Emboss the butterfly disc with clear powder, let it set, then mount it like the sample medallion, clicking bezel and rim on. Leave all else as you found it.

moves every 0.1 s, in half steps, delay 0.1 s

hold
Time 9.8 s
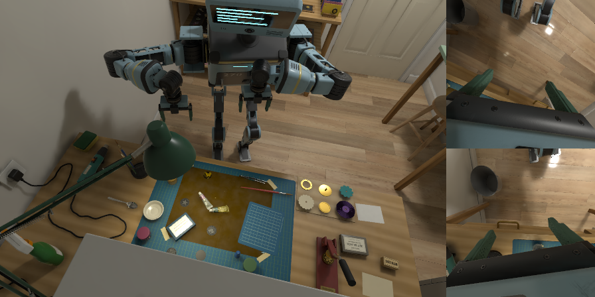C556 R456720435500600500600500507110e393678478 L542713445499600500600501508110e618669441

R500496500 L500496500
R500482500 L500482500e496506498
R500468500 L500466500e493502497
R500476500
hold
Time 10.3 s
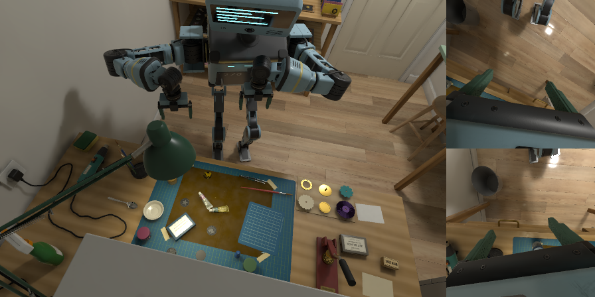C556 R456715435500600500600500507110e393677477 L542708445499600500600501508110e618669441

hold
L500500500
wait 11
R502500499
R504502495499500498500
R508502490497500495500
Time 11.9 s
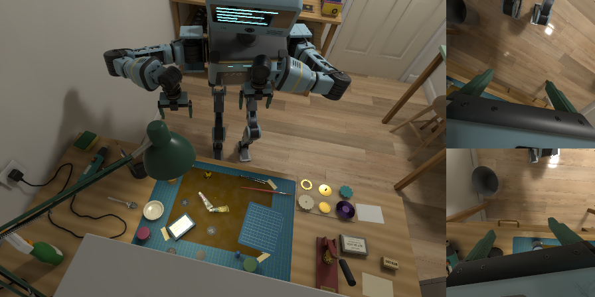C556 R456716435500600499600500507110e393677477 L542708445499600500600501508110e618670441

R511502488494500494500
R513502484493502493500
R516504480492502491500
R520504475489500490500
R525502472488500489500
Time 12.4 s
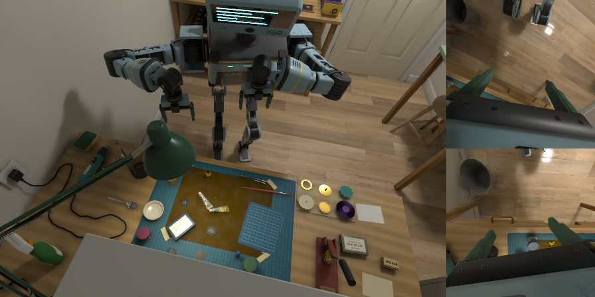C556 R460716430507599492600493507110e393677476 L542708445500600500600500508110e618670441

R527502468486500485500
R528502465485502484500
R530500461485502484500
R533498459484500482500
R535494455480498480500
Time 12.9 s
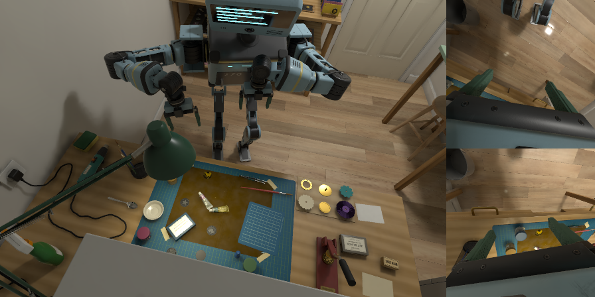C556 R468717420522595478598479508110e394679475 L542708445500600500600500508110e618670441

R537490454477498479500
R539488453476500478500e502498496
R540486452476498478500
R541480449475496476500
R541476449474496474500
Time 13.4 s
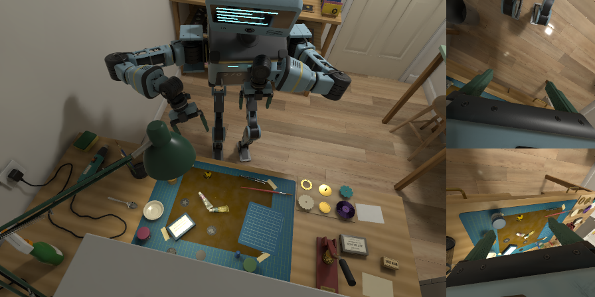C556 R479713406541581459591462517110e395680473 L542708445499600500600501508110e618670441

R540470452471496474500
R543466455471494474500
R542462458470494472500
R541458461467492471500e501502497
R540454469465490472500e504504495
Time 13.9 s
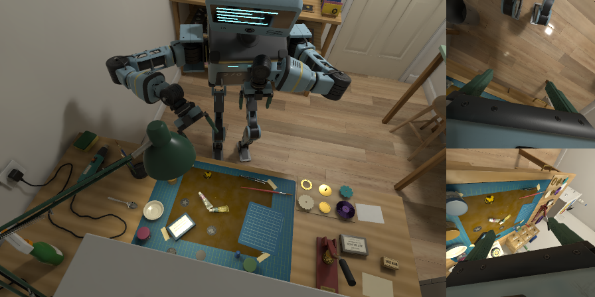C556 R491703394562554442578448535110e396682471 L542708445500600500600500508110e617669441

R537450476465488472500e502510496
R536448481467488471500e503512493
R533446488467486471500e506510491
R531444496465484472500e505512492
R529444507463482472500e502514496
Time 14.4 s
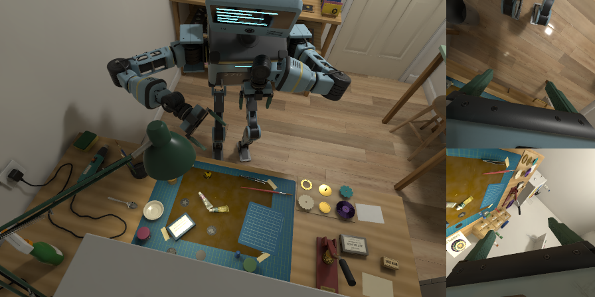C556 R501689389578515440558446561110e397685469 L542708445499600500600501508110e617670441

R525448517461480473500
R522442526454478477500
R522444541442476485500e505512492
R522440555422478498500
R521450565408484510500
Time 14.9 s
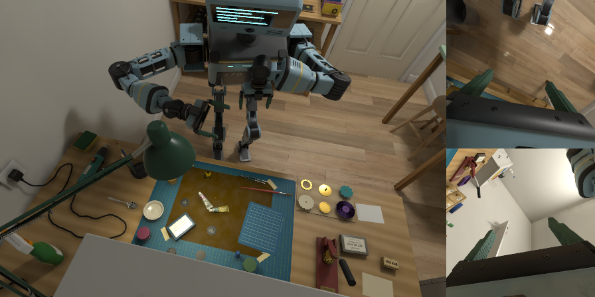C556 R507673398589477462534481592110e398687468 L542708445499600500600501508110e618670441

R520464568404488517500
R519478566403492520500
R517486563402494521500
R515498560404494522500
R514508558403494520500
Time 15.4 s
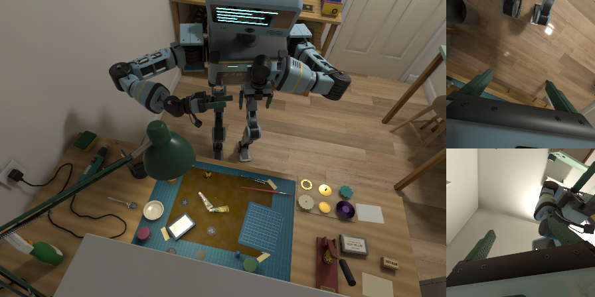C556 R512667416597475494522569569110e398687467 L542708445499600500600501508110e618670441

R512516554405492519500
R509526547408490520500
R505532540409490519500e504502495
R502540532410488520500e502504496
R499544524413486521500
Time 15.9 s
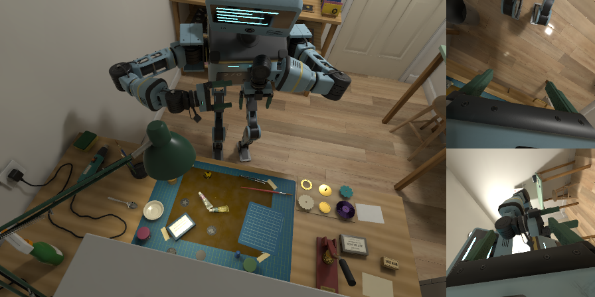C556 R515675429599500515502599488110e399687466 L542708445500600500600500508110e617670441

R495546518418486520500
R491548508420484521500
R488548503423482521500
R486550500427480524500
R483554499429476527500
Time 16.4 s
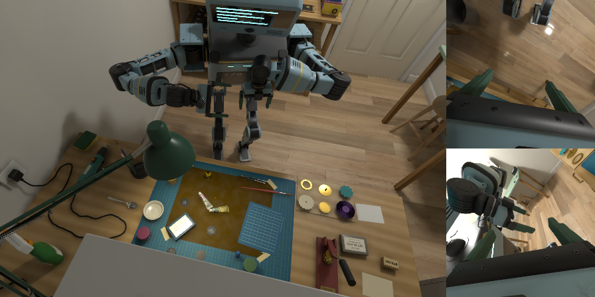C556 R512688431592534518492562422110e400685465 L542708445500600500600500508110e618670441

R477558501434470531500
R473560506442466535500
R468562509450462540500
R462560511456460543500
R461552509465462542500
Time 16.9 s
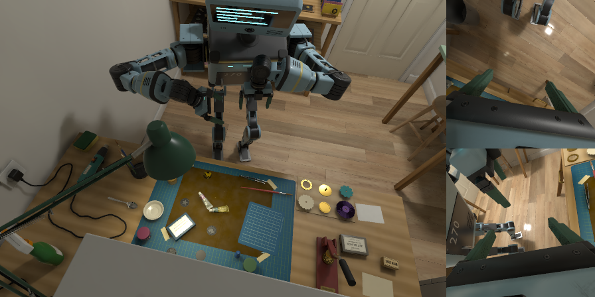C556 R504704433567572516511512401110e402683461 L542708445500600500600500508110e618670441

R459544507471466540500
R457536504475470538500
R458528501480474535500
R460522500483476533500
R462518496485478531500
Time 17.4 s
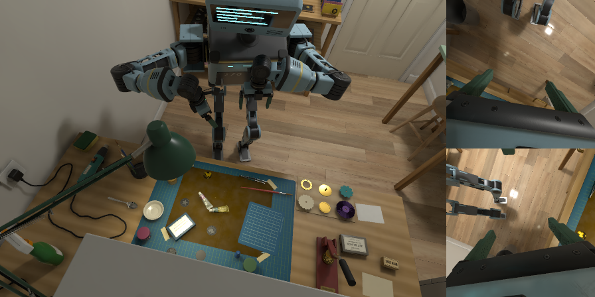C556 R493714434534594511537498407110e405680457 L542708445500600500600500508110e618670441

R464512492485480529500
R467508493488482525500
R470506494489484524500
R474502493491488520500
R478500493492490517500
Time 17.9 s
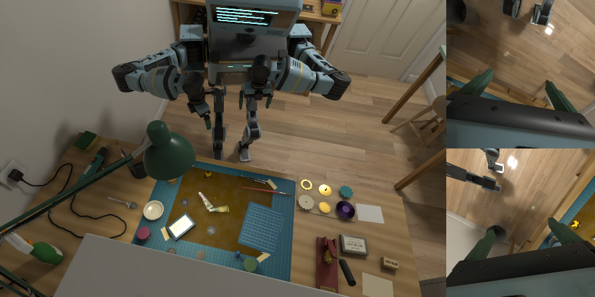C556 R484716432509599504552498415110e407678455 L542708445500600500600500508110e618670441

R482500495494492513500
R488500496495494510500
R491500497495496508500
R494500499
R497500499501500502500
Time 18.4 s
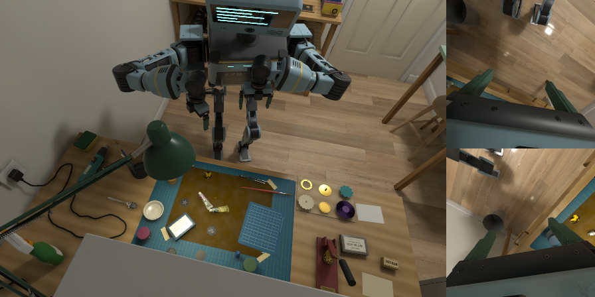C556 R481716431500600500557499418110e408677454 L542708445499600500600501508110e618670441

hold
hold
L500498500
Re499490503 L500494500e496506498
R500502500e498486504 L500486500e496508498
Re498488504 L500480500e493500500
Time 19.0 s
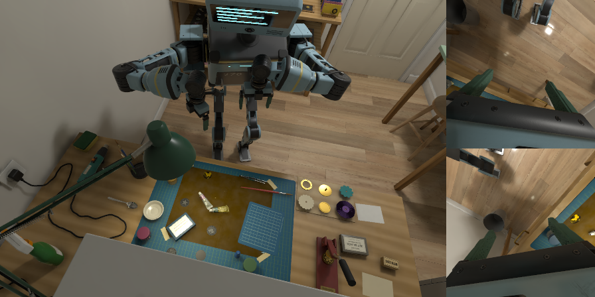C556 R480716431500600500556500417110e408675454 L542707445500600500600500508110e617670441

Re498488504 L500476500e496494501
Re499482506 L500472500e494484502
Re499482506 L500466500e495482503
R501500502e499478506 L499460498e495474503
Re499480506 L500462500e495474503
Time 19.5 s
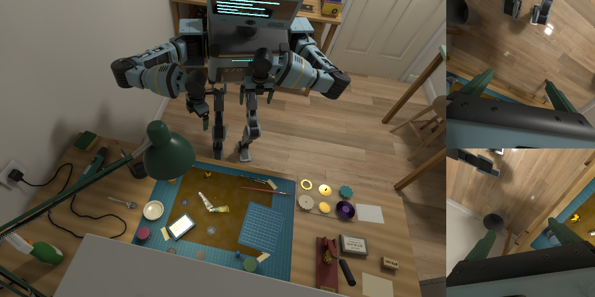C556 R480716431500600500556500417110e408670455 L542699445499600500600501508110e616666441

Re499478506 L500460500e495472503
Re499478506 L500460500498500501500e496470505
R500500500e499478506 L500462500e496470505
Re501476504 L500462500e496470505
Re501478504 L500466500e496474505
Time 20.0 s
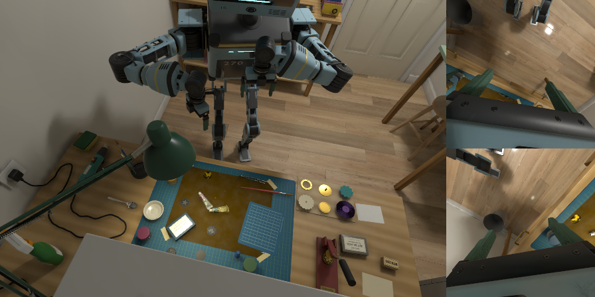C556 R480717431500600500556500417110e408664457 L542688445499600499600501508110e615658442

R500498500e502478506 L500470500e496474505
Re502474506 L500476500e498476508
L500484500
R501500502e499490503 L500492500e497494502
L500498500502500499500e500504500
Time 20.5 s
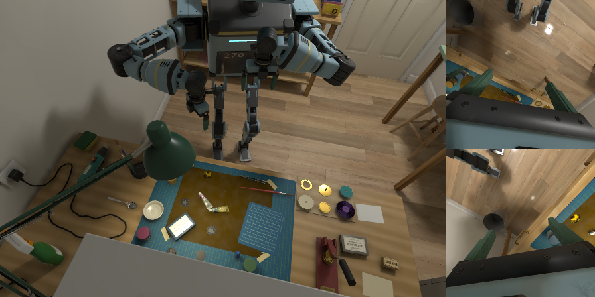C556 R480717431500600500556501417110e408659458 L542681445499600500600501508110e615653444

L500496500e500500500
hold
hold
hold
hold
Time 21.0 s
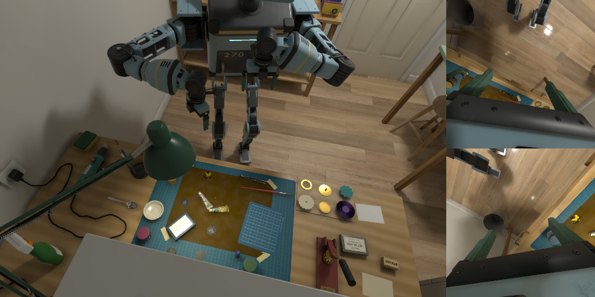C556 R481716431500600500556500417110e408659458 L542681445499600500600501508110e614653444

B505500496
B516500487
B530500476
B542499466
B551498458
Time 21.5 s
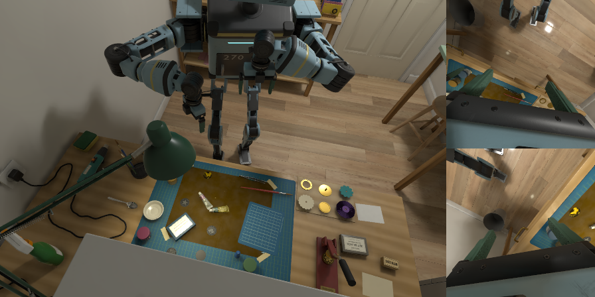C556 R474716424500600500551500414110e404659455 L536681433499600500600501501110e609653427

B557498452
B561498449
B561498449
B558498452
B553498456
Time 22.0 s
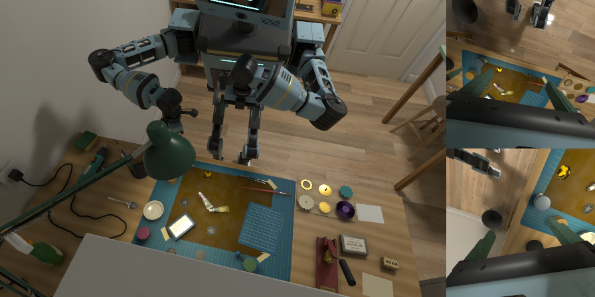C556 R454717403500600500533500406110e391659447 L516681400499600500598501483110e586653381

B545498462
B534499471
B522500482
B509500492
hold
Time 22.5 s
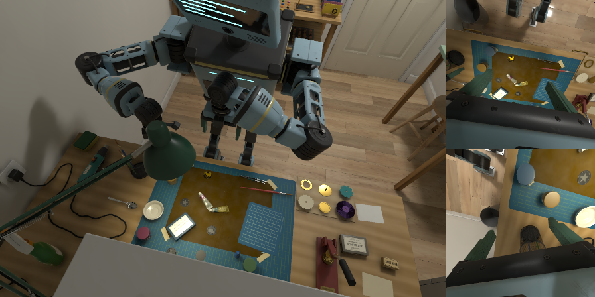C556 R442717394500600501524501403110e383659444 L504681385500600501596501473110e572653360

hold
hold
hold
hold
hold
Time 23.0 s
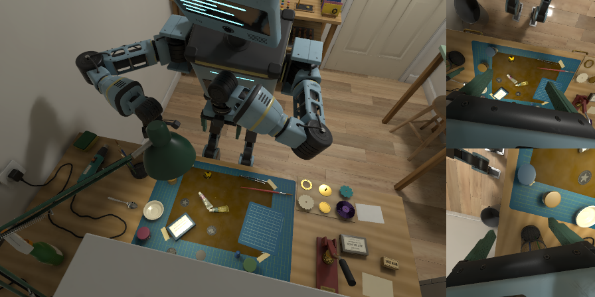C556 R442716395500600500524500403110e383659445 L504681386499600500596501473110e572653360

hold
R505504485500498500468
R511510466500494500500
R521516441500488500500
R529520417500484500500
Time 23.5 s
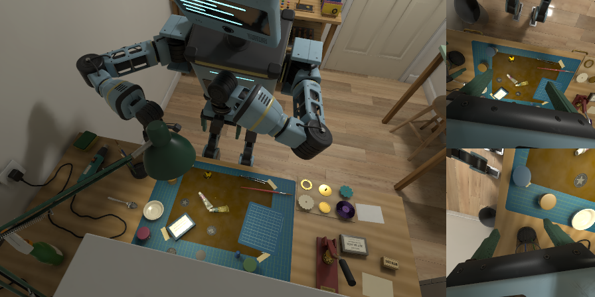C556 R445718387500600500529500404078e387660438 L504681386500600500596500473110e572653360

R533522404500482500500
R533524404500482500500
R534524402500480500500
R534524402497480499500e563506432
R535524401497482499500
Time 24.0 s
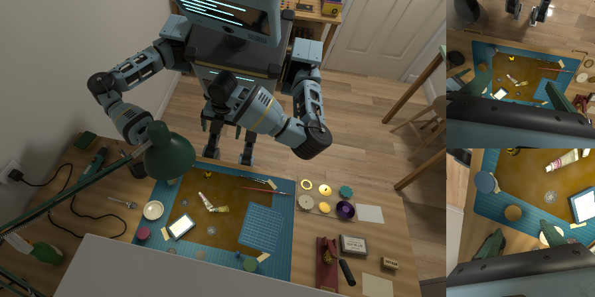C556 R454725361500600501546501411078e403663417 L504681386500600500596500473110e572653360

R533524400498482501500
R534524399499480498500
R534522402499482498500
R530520414498484501500
R526518423498484501500
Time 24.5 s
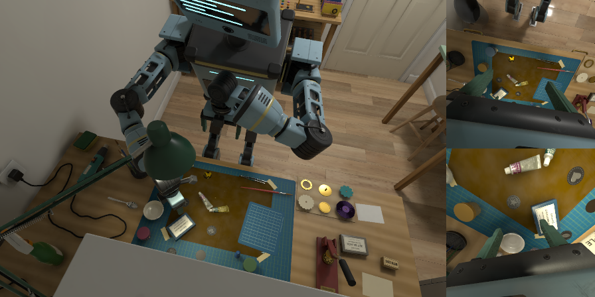C556 R463731334500600501560501420078e427667401 L504681386500600500596500473110e572653360

R521516434497488499500
R516512451497492499500
R511508469498494501500
R505504485
R499500496
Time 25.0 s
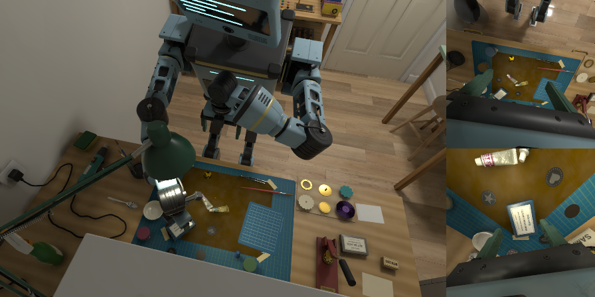C556 R467734323500600501566500425078e446669396 L504681386500600500596501473110e572653360

hold
hold
hold
hold
hold
R499510498
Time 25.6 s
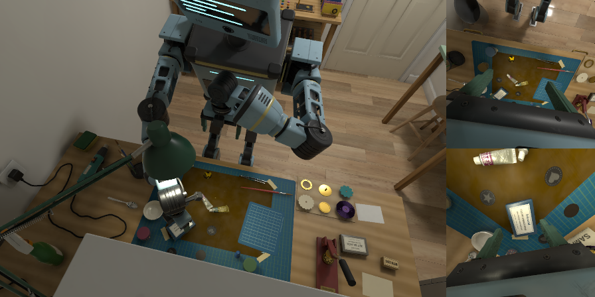C556 R467734323500600500566500425078e446669396 L504681386499600500596501473110e572653360

R501522497
R502534496500502500500
R501540494
R502542496
R501536497
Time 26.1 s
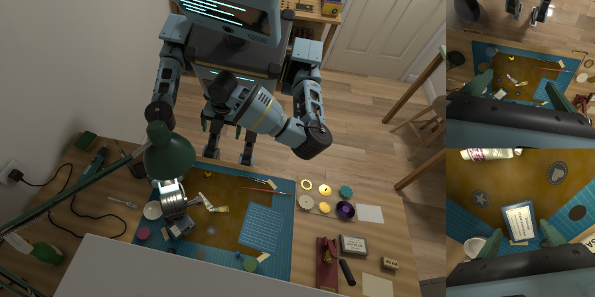C556 R467743322500600500565500424078e453673396 L504681386500600500596501473110e572653360

R499526498
R500514500
hold
R502502499
hold
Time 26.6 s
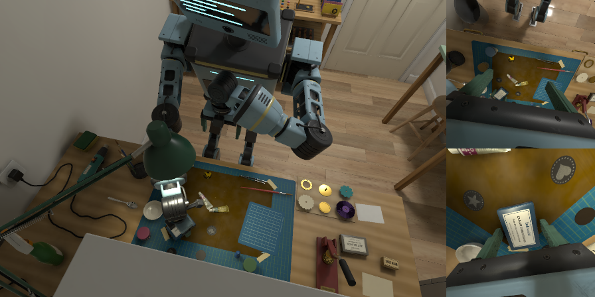C556 R467747322500600500565500424078e457675396 L504681386499600500596501473110e572653360

R500500500500500500460
R498500501500502500460
R500500500500502500460
R500500500500500500460
R500500500500498500490
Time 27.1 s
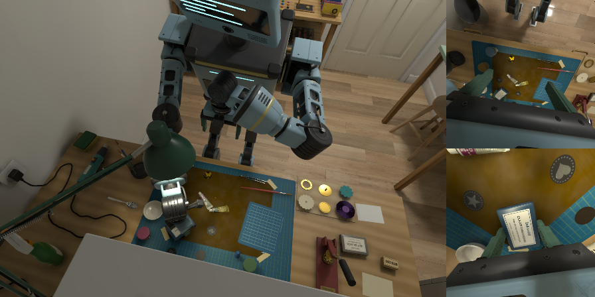C556 R467747322500600500565500424065e457675396 L504681386499600500596501473110e572653360

R499500498500500500490
R500500500500500500490
hold
hold
hold
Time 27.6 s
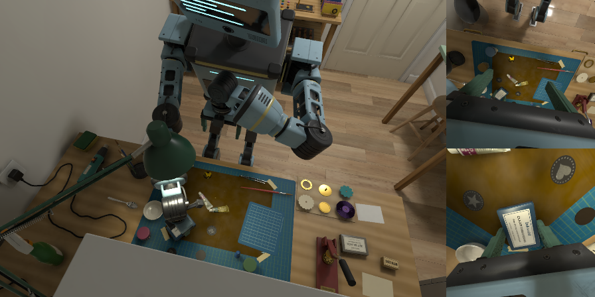C556 R467747322500600500565500424065e457675396 L504681386499600500596501473110e572653360

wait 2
R500486500
R500468500499500498500
R501446504498504494500 L500500500501498502500
R503432515498508489500 L500500500501496504472e518488498
R506440527497512481500 L501500497505488511500e532482498
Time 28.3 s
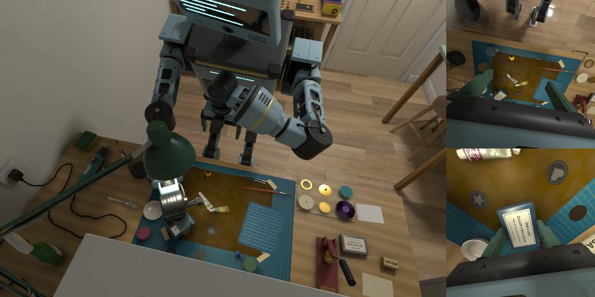C556 R467738322502600499564498423065e443670397 L504681386498600501597502474107e573652360

R511454538496518472500 L499498496509480518500e548486497
R512462545496522464500 L498498494510476522500
R516460557497526454500 L497496492516466532500
R518454572497532444500 L498496489526452543500
R520442578501532440500 L500494486536446548500
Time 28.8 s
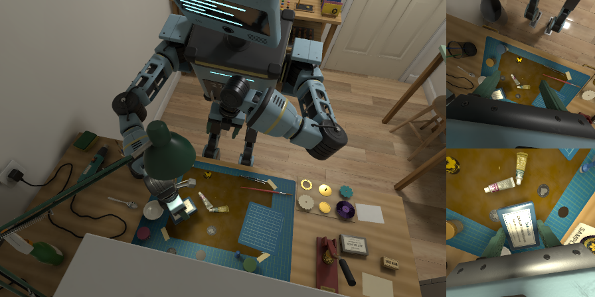C556 R470725335534594491542476413065e413673411 L504680384474596508597526501082e590657360

R520428578505530437500 L500492486543446551500e599584524
R520420575507528438500 L501490483549448549500
R518414575510526439500 L502488484556452549500
R515410574512522437500e444518587 L502486484562456548500
R515410571512518437500 L503484483567464544500
